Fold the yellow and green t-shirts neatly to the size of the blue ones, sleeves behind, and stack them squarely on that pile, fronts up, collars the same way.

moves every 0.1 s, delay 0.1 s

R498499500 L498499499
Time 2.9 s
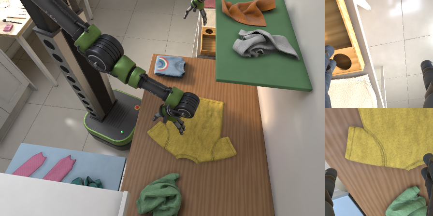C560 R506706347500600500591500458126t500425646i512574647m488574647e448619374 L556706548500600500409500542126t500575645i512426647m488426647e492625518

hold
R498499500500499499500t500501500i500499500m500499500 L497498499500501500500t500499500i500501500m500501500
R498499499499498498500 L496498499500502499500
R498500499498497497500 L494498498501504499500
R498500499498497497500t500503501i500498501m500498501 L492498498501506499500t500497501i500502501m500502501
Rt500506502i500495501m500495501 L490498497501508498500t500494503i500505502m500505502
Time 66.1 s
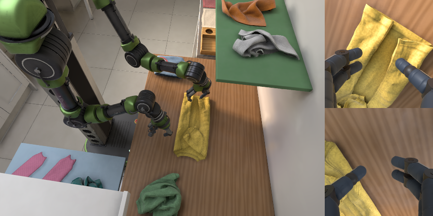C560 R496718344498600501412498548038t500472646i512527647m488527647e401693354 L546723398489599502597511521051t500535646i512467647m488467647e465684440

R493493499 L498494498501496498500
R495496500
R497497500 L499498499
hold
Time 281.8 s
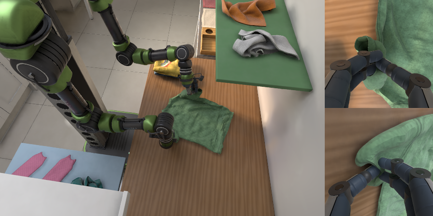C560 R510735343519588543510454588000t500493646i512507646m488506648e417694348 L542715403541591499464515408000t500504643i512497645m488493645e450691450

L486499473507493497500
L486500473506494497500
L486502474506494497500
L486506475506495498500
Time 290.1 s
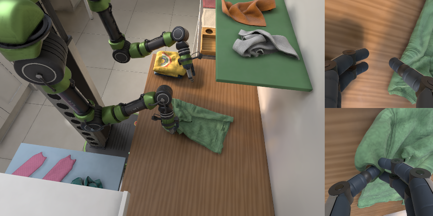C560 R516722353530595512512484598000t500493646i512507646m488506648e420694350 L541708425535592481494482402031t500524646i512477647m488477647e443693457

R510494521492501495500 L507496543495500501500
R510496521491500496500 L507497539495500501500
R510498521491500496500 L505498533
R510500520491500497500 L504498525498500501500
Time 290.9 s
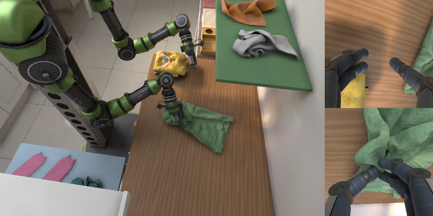C560 R523721366538592493512503599000t500493646i512507646m488505648e427693355 L545706443534591474494474404032t500525646i512476647m488476647e448692461

R509506518491500498500
R509508517491499498500
R508511516492499499500
R507512515493499499500
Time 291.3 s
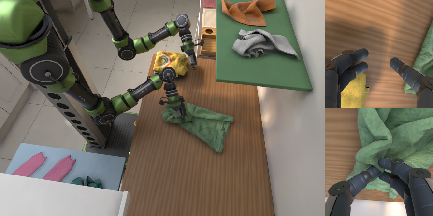C560 R526723371540590483512513598000t500493646i512507646m488505648e431692358 L545706444533591474494474404032t500525646i512476647m488476647e448692462

R506513513493500499500
R505512510494500499500
R504510508495500499500
R502508505
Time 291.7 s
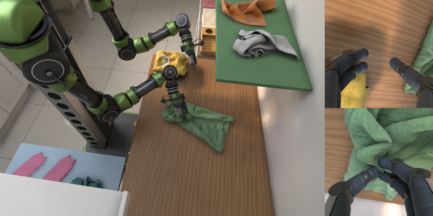C560 R529727375541588476512520597000t500493646i512507646m488505648e434691361 L545706444534591474494474404032t500525646i512476647m488476647e448692461

R501505504
R500503502499500500500
hold
hold
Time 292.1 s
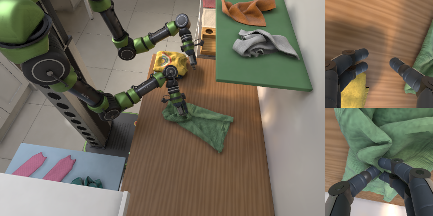C560 R529729377541588475512523597000t500493646i512507646m488505648e435690363 L545706444534591474494474404032t500525646i512476647m488476647e448692461

hold
R499499499
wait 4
R500500498
hold
hold
R499499499
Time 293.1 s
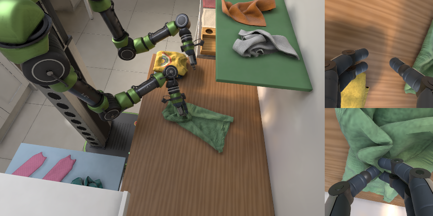C560 R529729377541588474512523597000t500493646i512507646m488505648e435690363 L545706444534591474494474404032t500525646i512476647m488476647e448692461

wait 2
R499501501500502500500
R499503502500504500500
R499504502500505499500
R499505502500506499500
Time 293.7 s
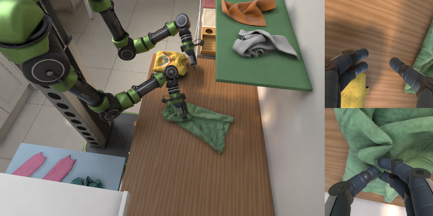C560 R529729377540588474513523596000t500493646i512507646m488505648e436690363 L545706443534591474494474404032t500525646i512476647m488476647e448692461

R499505502500506500500
R499505502501506500500t500525485
R499503503502504500500t500519490i500488495m500484492
R500502503503502499500t500506496i500496499m500495497
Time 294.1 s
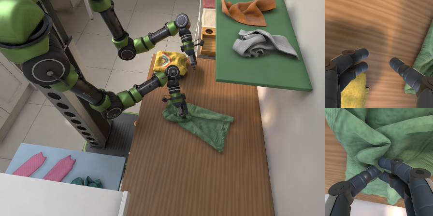C560 R529731377539587471520523595000t500493646i512507645m488505648e438689364 L545706444534591474494474404032t500525646i512476647m488476647e448692461

R500501503504501499500t500494499i500504501m500506499
R500500502505500499500t500496499i500502501m500504499
R500500502505500499500t500491500i500508501m500510499
R500499502505500499500t500495501i500505501m500506500
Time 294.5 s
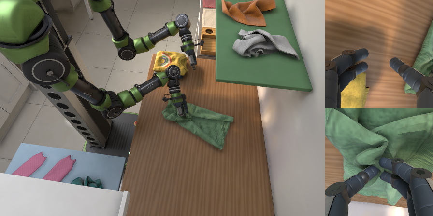C560 R530732379539588474522519596002t500490645i512509646m488508647e438689365 L545706444534591474494474404032t500525646i512476647m488476647e448692461

R500499503505500499500t500494500i500507500m500507500
R500499503505500499500
R500500503504500499500t500496500i500505500m500505500
R500500503504500498500t500496500i500504500
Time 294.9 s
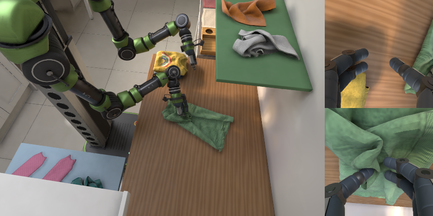C560 R530732380540589479522513597016t500483645i512516647m488516646e438690364 L545706444534591474494474404032t500525646i512476647m488476647e448692461

R500500503505500498500t500496500i500504500m500504500
R500499502505500499500t500497500
R500499502504500499500
R499499502503500499500
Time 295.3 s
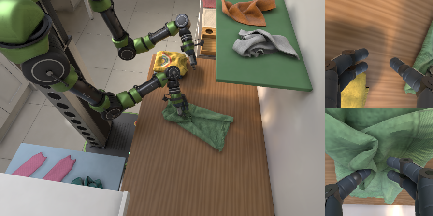C560 R530732381541589483522508597025t500479645i512520647m488520646e437690363 L545706444534591474494474404032t500525646i512476647m488476647e448692461

R500500504504500499500
R500499505505499499500
R501499508507499499500
R501499509508498498500
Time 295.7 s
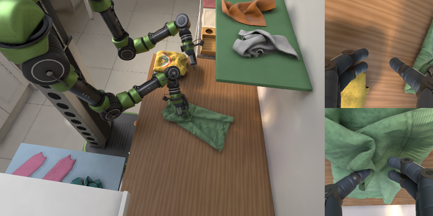C560 R531732382542590487522504597026t500478645i512521647m488521646e437690363 L545706444534591474494474404032t500525646i512476647m488476647e448692461

R502499511508498498500
R502500511508498498500
R503499512508498498500
R503499512507498498500
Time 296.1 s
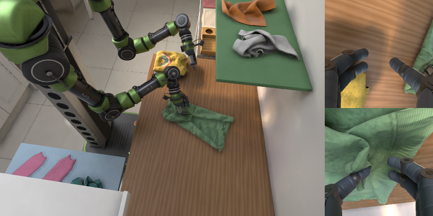C560 R531732386544590495520495598026t500478645i512521647m488521646e436690362 L545706443534591474494474404032t500525646i512476647m488476647e448692461

R503499513507498499500
R504499514506498499500
R504499515505498499500
R504498514504498499500
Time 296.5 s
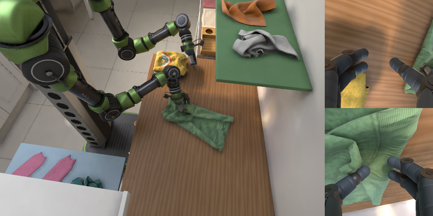C560 R533732390545589503518488598026t500478645i512521647m488521646e436690363 L545706443534591474494474404032t500525646i512476647m488476647e448692461

R503498511504498499500
R502496507504498500500i500501500m500501500
R501494503504497500500
R501490501504497500500t500499500
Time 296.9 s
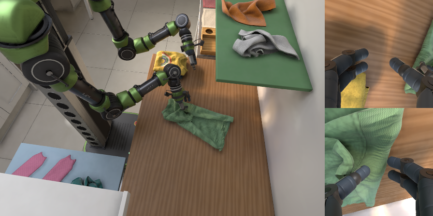C560 R534732394546588508516483597026t500478645i512521647m488521646e437690363 L545706444534591474494474404032t500525646i512476647m488476647e448692461

R501486499503496500500
R501482498503495501500
R501478497503495501500
R501476496503495501500
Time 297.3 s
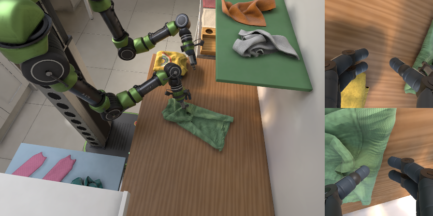C560 R535728395545588513512480597028t500477645i512522647m488522646e437690363 L545706444534591474494474404032t500525646i512476647m488476647e448692461

R501476496503495501500
R501478496502496501500
R500483497502497501500
R500488498
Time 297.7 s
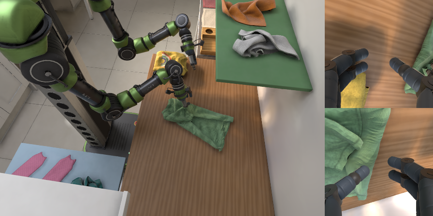C560 R535721394543588518507477597028t500477645i512522647m488522646e438690362 L545706444534591474494474404032t500525646i512476647m488476647e448692461

hold
R500496499500499500500
hold
hold
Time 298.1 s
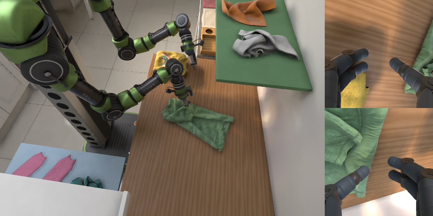C560 R536718393542588520505476597028t500477645i512522647m488522646e439689362 L545706444534591474494474404032t500525646i512476647m488476647e448692461

hold
R499500497t500499500i500501500m500501500 L499500500
R500500495 L500501499
R501500490500501500500 L500503499500500499500
R502500485i500501500m500501500 L501505498501500498500
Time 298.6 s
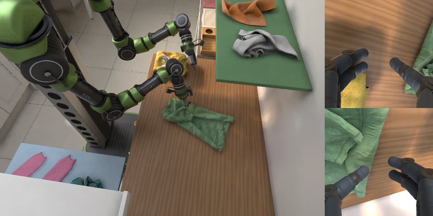C560 R536718393542588520505476597029t500476646i512522647m488522647e439689362 L545707444534591474494474404032t500525646i512476647m488476647e448692461

R503500479500502499500 L503507496501501498500
R505501474t500499500m500501500 L506509495501501497500
R507501469499502499500 L509510493501501497500
R508502466499502499500t500499500i500501500m500501500 L511512492501501496500
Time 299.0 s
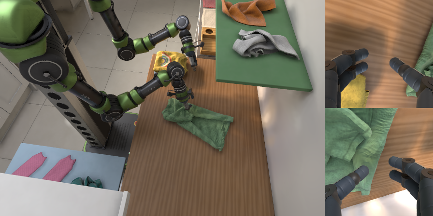C560 R537718387543588519506476597030t500476646i512523647m488523647e439690360 L546709443535590474493475403032t500525646i512476647m488476647e447692461

R509502465498503498500 L513512490501502496500
R510503465t500499500i500501500m500501500 L515512488501502496500
R511503465498503499500 L516511487502502496500
R512503465t500499500i500501500m500501500 L518511486
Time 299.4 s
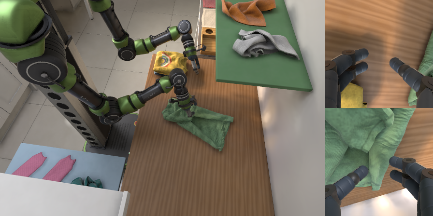C560 R540719376544588517508477597032t500475646i512524647m488524647e438690358 L550713440538589474490476403032t500525646i512476647m488476647e448692461

R513503466498503499500 L519510485502502496500
R514503467 L521509484
R514503467498503499500 L521509482502502496500
R515503467t500499500i500501500 L522509481502502497500
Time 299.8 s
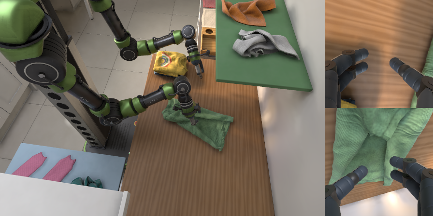C560 R545720366545588514511479597034t500474646i512525647m488525647e440690355 L557716435541588476488479403032t500525646i512476647m488476647e452691460

R516504468498503500500 L522509479502502497500
R517505469498503500500 L523508477502502497500
R517506469498503500500 L525507472502502497500
R518506469498503500500m500501500 L526507466502503496500
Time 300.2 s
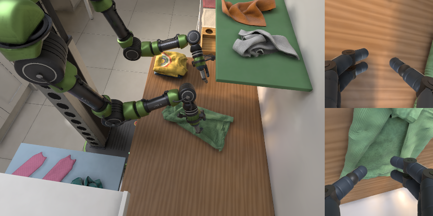C560 R550721355546588512513480597035t500473646i512526647m488525647e443689354 L564720429543587477485481403032t500525646i512476647m488476647e458690459

R519505470498503500500 L527507460502503496500
R520506470498503500500 L528507455502503497500
R521506470498503500500 L530506450503503497500
R521507470498503500500i500501500 L531506446503503497500
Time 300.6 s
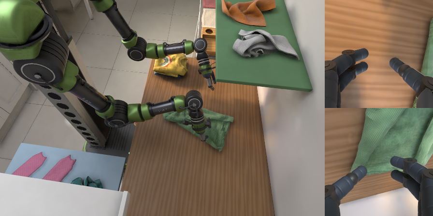C560 R556724345546589508516482597036t500473646i512526647m488526647e449687352 L573722417545586477481484403032t500525646i512476647m488476647e465687455

R521507472498503500500 L530505445503503497500
R519507475498503500500 L528504447502503497500
R517505479498503500500 L525503454502503498500
R514504483 L520502461
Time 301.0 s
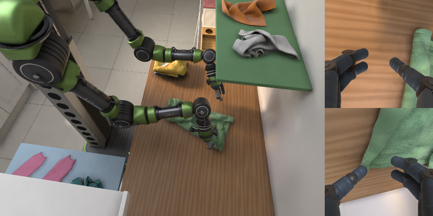C560 R563726336546589505520484597036t500473646i512526647m488526647e455684350 L583724400547586479478488403032t500525646i512476647m488476647e476681448

R510503488 L515501471501501499500
R506502492499501500500 L509500481501501499500
R503500496 L505499489
hold
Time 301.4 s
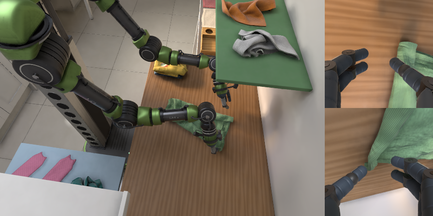C560 R567728331546589503521486597036t500473646i512526647m488526647e459682348 L589725389548585479476490403032t500525646i512476647m488476647e484675442

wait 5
R499499501
hold
hold
R499501501500501500500
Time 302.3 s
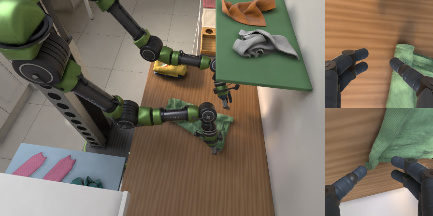C560 R568728331546589503522486597036t500473646i512526647m488526647e460682348 L590725388548585479476490404032t500525646i512476647m488476647e485674442

R500503500499502500500i500499500
R500505499498503500500
R501507499497504501500t500501500i500498500m500499500
R501508499497504501500
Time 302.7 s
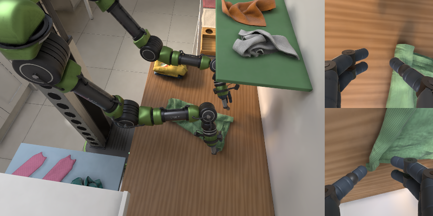C560 R568729331545589500524487596036t500473646i512526647m488526647e460682349 L590725388548585479476490404032t500525646i512476647m488476647e485674442

R501508498497504501500
R501508498497504500500t500501500m500499500
R501509498497505500500i500499500
R501508499t500501500m500499500
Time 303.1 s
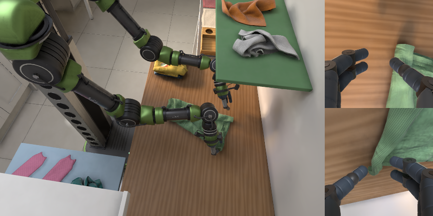C560 R569732330544589495529491595033t500474646i512525647m488525647e462680349 L590725388548585479476490404032t500525646i512476647m488476647e485674442

R500506499498503501500
R500503500
hold
hold
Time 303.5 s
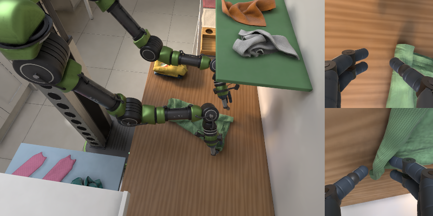C560 R569734330544590492532493595032t500475646i512524647m488524647e463680350 L590725388548585479476490404032t500525646i512476647m488476647e485674442

Rt500503500i500497500m500497500
Rt500504499i500496499m500497499
Rt500502500i500498500m500498500
Rm500499500
Rt500502500i500498500m500497500
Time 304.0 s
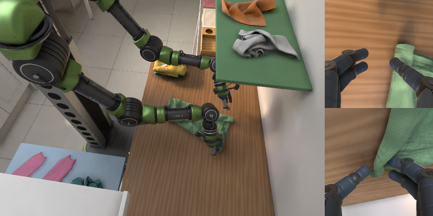C560 R569734330543590492532493595027t500478645i512521647m488522646e464679350 L590725388548585479476490404032t500525646i512476647m488476647e485674442

Rt500505499i500496499m500497499
Rt500502500i500498500m500497500
Rt500505499i500496499m500497500
Rt500502501i500498501m500498501
Rt500503499i500497499m500498499
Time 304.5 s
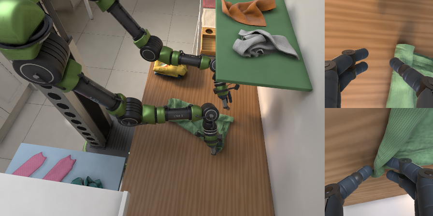C560 R569734330543590492532493595019t500482645i512518646m488518646e464679350 L590725388548585479476490404032t500525646i512476647m488476647e485674442

Rt500509497i500492498m500492498
Rt500502499i500498499m500498499
Rt500505498i500496499m500496499
Rt500497502i500502501m500502501
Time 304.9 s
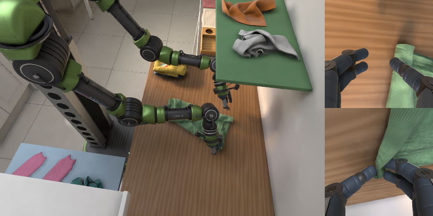C560 R569734330543590492532493595008t500488643i512513645m488513645e464679350 L590725388548585479476490404032t500525646i512476647m488476647e485674442

Rt500504499i500496499m500496499
Rt500510496i500491497m500491497
Rt500517491i500486494m500486494
Rt500516492i500487495m500487495
Ri500489496m500489496
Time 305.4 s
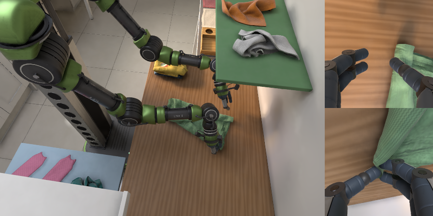C560 R569734330543590492532493595000t500495641i512507644m488507643e464679350 L590725388548585479476490404032t500525646i512476647m488476647e485674442

Rt500513494i500488495
hold
Rt500514493i500487495m500489496
Rm500489495
Rt500515492i500487494m500488495
Ri500487494
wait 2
L499499501
R500498501499500500500 L499499501499500500500
R501496502497500500500 L500499502
R502494504495499500500 L500499503498501500500
R503494506494498501500 L500499503
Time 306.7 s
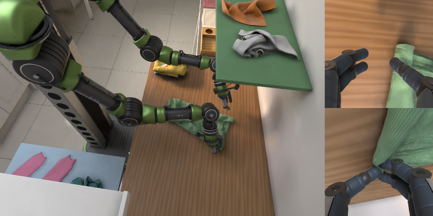C560 R569734330543590491532494595000t500495642i512507644m488506644e464679350 L590725388548585479476490404032t500525646i512476647m488476647e485674442

R503494507493498501500 L500499504498501500500
R504495509493498501500 L500499504498501500500
R505496510492498500500 L501499504498501500500
R506498511492498501500i500486494 L501499503497502500500
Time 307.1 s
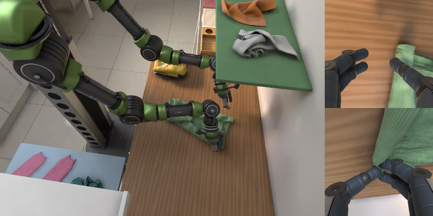C560 R571732332543589486530501595000t500495641i512507644m488506644e465678352 L591725389547585476475488404032t500525646i512476647m488476647e485674443

R507498512492499501500 L501499503
R507499513493499501500 L500499503498502500500
R508499514493499500500 L500499503498501500500t500499500i500501500m500501500
R507500514493498501500 L500499504498501500500
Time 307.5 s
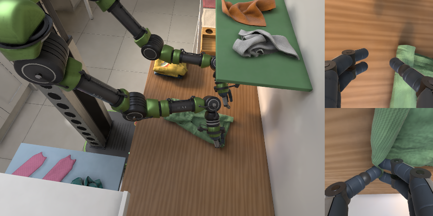C560 R573732335542588479529510595000t500495642i512506645m488506644e469676355 L591725390547584473473485405032t500525646i512476647m488476647e486674444

R507501513492498500500 L501499504497501500500
R507503513493498500500m500488494 L501498504
R506505512493499500500 L501498503498501501500
R504504509495499500500
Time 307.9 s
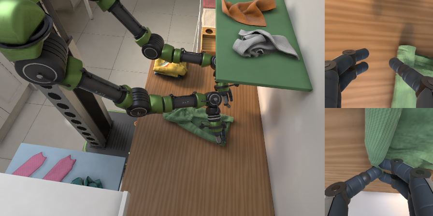C560 R576733339542586472527517595000t500495642i512506645m488506644e472673358 L592725391546584471472482406031t500524646i512477647m488477647e487673444

R502503507496499500500 L499499501499501500500
R501500503498499500500
hold
hold
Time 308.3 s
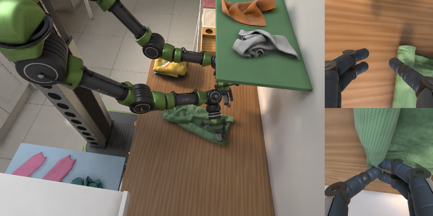C560 R577734342542585468526522594000t500495642i512506645m488506644e475670361 L592725392546583469471481406031t500524646i512477647m488477647e487673445

hold
R499499502502500500500t500513493i500488494m500490495
R499498503503500499500t500511495i500490495m500492496
R499498504505500499500t500507497i500494497m500495498
R500498505505500499500t500497502i500502500m500503501
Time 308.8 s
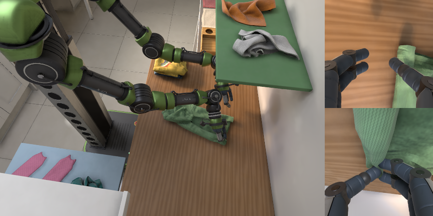C560 R577734343542585470525521594000t500495642i512506645m488506644e475670361 L592725392546583469471481406031t500524646i512477647m488477647e487673445

R500498505506500499500t500490504i500508502m500509503
R500497505506500498500t500488504i500509502m500510502
R500497505506500498500t500488502i500510501m500510501
R500497505506500498500t500495501i500505501m500505501
